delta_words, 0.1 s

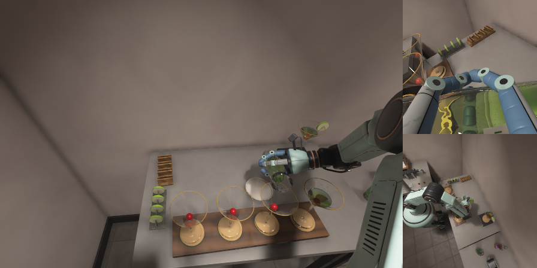R 226 534 435, -91 37 17, 40 72 57, 7, tips 0 -3 144, 7 2 145, -20 12 144. Base. Camera 751, 0 66 75, 100 0 0

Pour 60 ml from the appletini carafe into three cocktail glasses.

R right 1 up 5 tipaway 3 tipright 1 open 16t504522485i468476463m515491494
